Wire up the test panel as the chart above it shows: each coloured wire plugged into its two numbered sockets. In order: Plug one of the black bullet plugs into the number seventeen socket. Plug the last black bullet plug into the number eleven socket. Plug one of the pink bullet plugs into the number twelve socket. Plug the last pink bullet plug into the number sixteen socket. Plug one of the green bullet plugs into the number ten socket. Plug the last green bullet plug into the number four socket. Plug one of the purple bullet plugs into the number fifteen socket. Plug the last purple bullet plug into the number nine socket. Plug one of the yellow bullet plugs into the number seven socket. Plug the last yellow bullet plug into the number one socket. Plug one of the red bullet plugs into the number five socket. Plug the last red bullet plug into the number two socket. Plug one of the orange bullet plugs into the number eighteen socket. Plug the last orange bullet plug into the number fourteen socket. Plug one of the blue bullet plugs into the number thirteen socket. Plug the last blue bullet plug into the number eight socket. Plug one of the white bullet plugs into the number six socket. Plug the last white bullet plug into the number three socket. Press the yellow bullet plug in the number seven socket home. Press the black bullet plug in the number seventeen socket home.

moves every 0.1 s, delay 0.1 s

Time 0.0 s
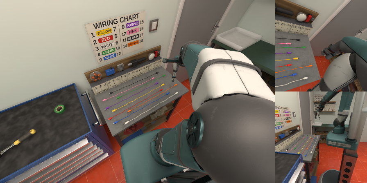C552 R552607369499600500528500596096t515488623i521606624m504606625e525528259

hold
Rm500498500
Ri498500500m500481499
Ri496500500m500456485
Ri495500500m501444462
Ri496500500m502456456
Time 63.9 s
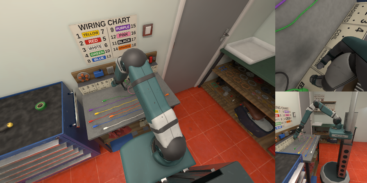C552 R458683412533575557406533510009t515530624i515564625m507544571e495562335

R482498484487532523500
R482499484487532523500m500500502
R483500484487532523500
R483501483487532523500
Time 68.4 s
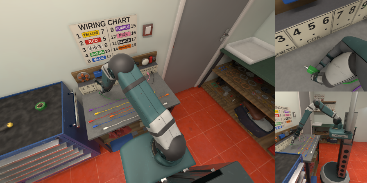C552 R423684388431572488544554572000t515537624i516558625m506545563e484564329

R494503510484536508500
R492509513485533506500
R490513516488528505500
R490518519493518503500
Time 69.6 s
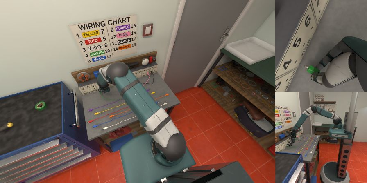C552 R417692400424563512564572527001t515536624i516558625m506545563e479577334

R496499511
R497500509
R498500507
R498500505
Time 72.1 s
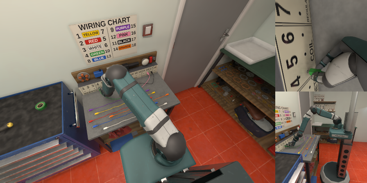C552 R415692406418522553534593514000t515537624i516558625m506545563e477580335

R496496506
R495495508501500500500i506469484
R494494510
R493495513
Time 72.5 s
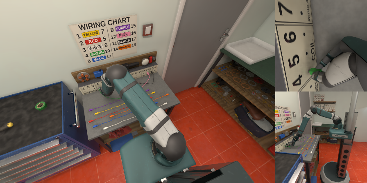C552 R414691406418523553534593513000t515538624i516559625m506545563e477580335

R493497513501500500500
R494496511t504528486i506469484
hold
hold
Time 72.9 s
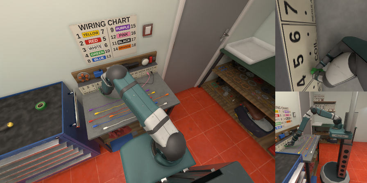C552 R414691409419523553535593513000t514540623i516560626m506545563e477581336

hold
R496498505t505521491i505475489
R498499502t502507498i502491498
R499500500t500499500i500501500
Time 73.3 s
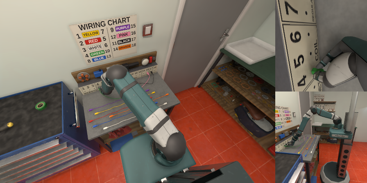C552 R414691408418523553535593513000t513540623i515561626m506545563e477581336

R501499499t500497500i500503500
R508493494t500496500i500504500
R516488486501499499500
R517485479506490494500i500501499
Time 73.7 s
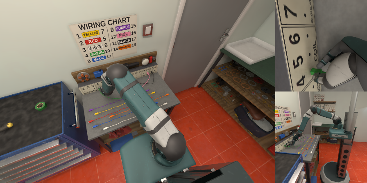C552 R416689406418522553535593514004t513537623i515565626m506545563e478579335

R512488475512481487500t501497500i500499499m500500502
R505493476516474483500t502496501i500498500m500498504
R500496477518471481500t502496501m500498508
R497497479519469480500m500499504
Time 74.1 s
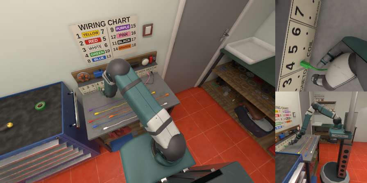C552 R420685396411531534543580541006t514533623i515565626m506544565e481571332

R495496480519469480500t501498501m500500502
R494497480519469480500m500500502
R493497480519469480500m500500502
R492498480519469481500m500500502
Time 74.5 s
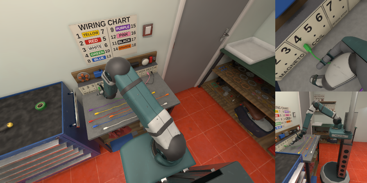C552 R418685386415552505536551578008t515531624i516564626m507543570e481567329

R491500479519469481500m500500502
R491502477519469482500m500500502
R490503475519469482500m500500502
R489508471519469483500m500500502
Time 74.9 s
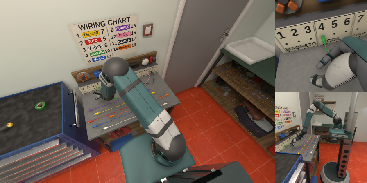C552 R416686377434574488506520598008t515531625i516564626m507543572e480565326

R488513470517471485500m500500502
R490517472513478489500
R492518476508485494500
R495513484
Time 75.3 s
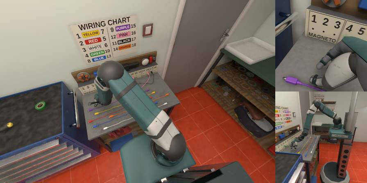C552 R412693365456588486470500595008t515531625i516563626m507543574e474567323

R498505494501498499500
hold
R500500499500500500500
R498500499
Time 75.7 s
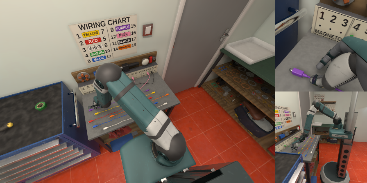C552 R412694363457589485468500595008t515531625i516563626m507543574e474568323

R492502496500498500500
R486505493500496499500
R484509491500496498500
R485511492500496499500
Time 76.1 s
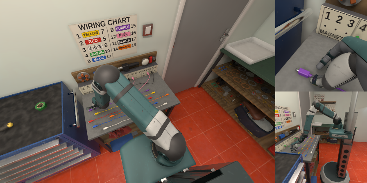C552 R408696361458589484464500593008t515531625i516563626m507543574e472570322

R490511495
R495510497500499500500
R498506499
hold
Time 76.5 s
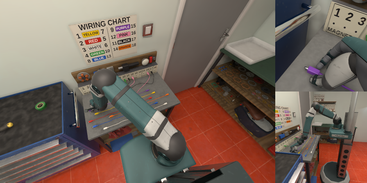C552 R404700359459590483462500592007t515531625i516563626m507543574e469574321

Ri500500499
Rt500499500
Rt499505500i500494500
R500501500t500505500i500496500
R501500500i500496500
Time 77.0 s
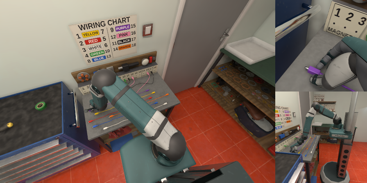C552 R404700359459590483462500592005t515532625i516561626m507543574e468574321

Rt500506500i501494500
Rt500504499i501496499
Rt500510496i502489496m500500498
Rt501516494i503484493m500500497
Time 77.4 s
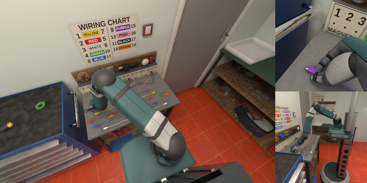C552 R404700359459590483462500592001t516535625i516558626m507543574e469574321

Rt500510496i501491496
R500498501t500508498i501493498m500500497
R500492501m500500497
R501483501m500500497
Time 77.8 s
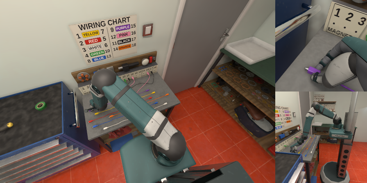C552 R404700359459590483462500592000t515536624i516558625m507543571e469574321

R510473505497505500500t501507498m500500497
R519464511493510501500
R531460517490516501500m500500497
R539459522487521502500t501509497i501490497m500500497
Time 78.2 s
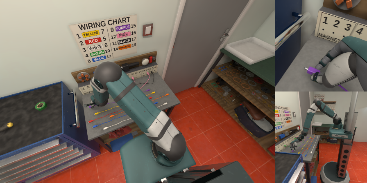C552 R409687362457588481471506595000t516535624i516558626m507544567e474565320

R545461525486524502500t501511496i501489496m500500497
R548465527486525502500t501513495i502487495
R552472530488525502500t502515495i503486494m500501498
R555480533490524502500t502517494i503484494
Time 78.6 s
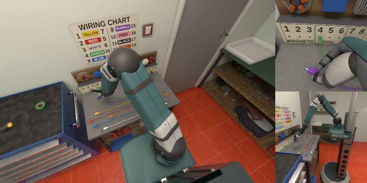C552 R428672372447583481504524597000t516536624i516557625m507544564e489551318

R556488535491523502500i503484493
R557495536492523502500
R558500537494522502500i502483493
R559503537495521501500
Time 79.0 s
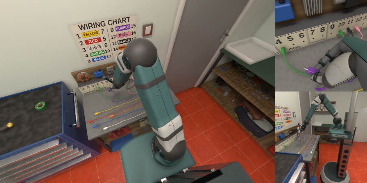C552 R453667388439579493537537585000t516536624i518557625m507545563e503545321

R559506537495520501500
R558509537496519501500
R557511537497518501500
R557513536498518502500
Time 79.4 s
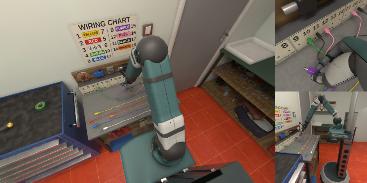C552 R472670401437577503555542572000t516536624i517557625m507545563e509547326

R557513536498517502500
R556514537498516501500
R556515537498516501500
R556516537498516502500
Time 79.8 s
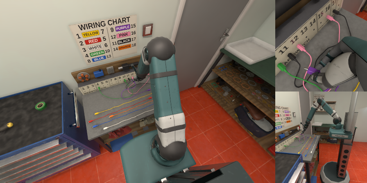C552 R494675416437576516569546555000t516536624i517557625m507545563e517552335

R555516537498515502500t503517494
R553517538498514502500
R546520538498512502500
R536523536499510501500
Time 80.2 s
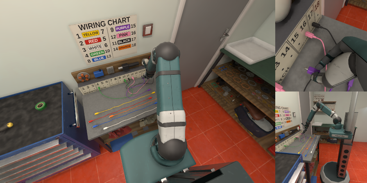C552 R515682431439575526578550538000t516536624i517557625m507545563e526562344

R518523531500505501500
R503521523
R498513512
R499505504
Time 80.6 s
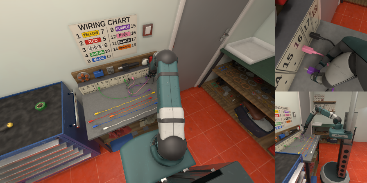C552 R521691443440575529580551532000t516536624i517557625m507545563e530574352

Rt503514495i501487495
R501500500t502509497i500492497m500501499
Rt502507498i500494498
hold
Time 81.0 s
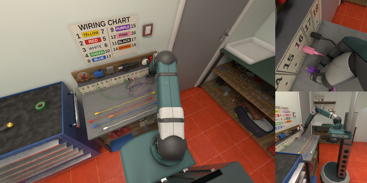C552 R521691443440574529580551533001t517536624i516558625m507545563e530576353

R498500503
R496500507500499500500
R495500510
R496500510
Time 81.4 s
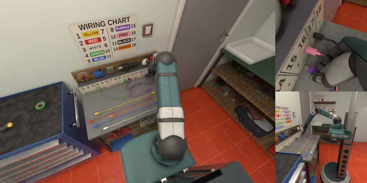C552 R520691445440575529579551533001t517536624i516558625m507546562e530577353

R497500508
R497500506
R498500504
R499499503
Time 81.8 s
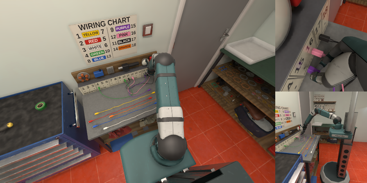C552 R519691448440574529579551533001t517536624i516558625m507546562e529580354

R499500503503502501500t501508497i502491497
R499501502508505503500t501510497i502490497
R499501500511507504500t502512496i502488496
R499500499513508505500t503513496i502486495
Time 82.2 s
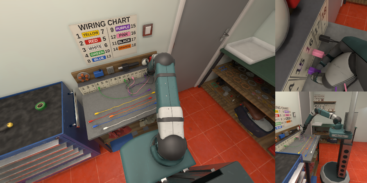C552 R519691449439571536579551533001t516536624i516558625m507546562e529580355

R499500499513508506500t503514495i503484494
R500501500512509507500t503516494i503482493
R500501500512509508500
R499501500512508508500t501516494
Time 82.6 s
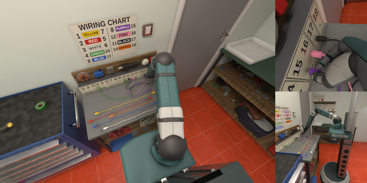C552 R519691449439558555579552533000t516537624i516558625m507546562e528578354

R499501500509506507500
hold
R499500501502501501500
hold
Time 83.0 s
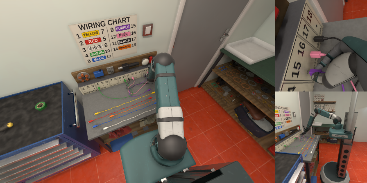C552 R518691449440547564577554532000t515537624i516558625m507546562e528580355

hold
hold
R498498502t503524490i505475488m500499501
R496497503500500501500t504529487i506471485
R495496504i506470485
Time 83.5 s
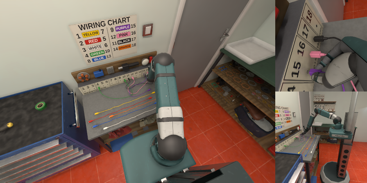C552 R518691449440547564577554532000t514537623i516558625m507545562e528580355

R495496505t504529486
R493497507
R492497509
R491497511
